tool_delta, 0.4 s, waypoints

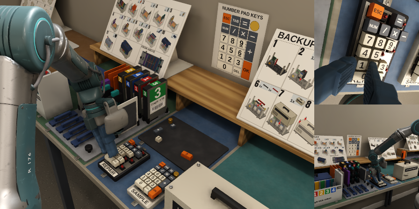R -142 650 686, 27 92 -27, 64 -38 -66, 17. Base. Camera 699, 0 57 82, 100 0 0

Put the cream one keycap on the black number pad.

R500501496526500500500 B500500500
